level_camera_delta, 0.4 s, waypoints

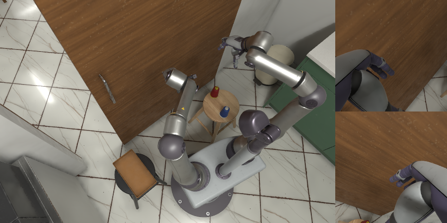R 298 973 716, 0 100 0, -47 0 88, 106, tips 16 -12 136, 28 115 137, 5 116 138, -18 116 134. L 41 1095 628, 14 99 -5, 33 -10 -94, 78, tips 17 -8 138, 27 -100 139, 6 -104 138, -17 -106 134. Camera 2189, 0 92 40, 100 0 0

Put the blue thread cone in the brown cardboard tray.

R500500500 L583619539498516482514t500511499i501495498m500498500r500500500
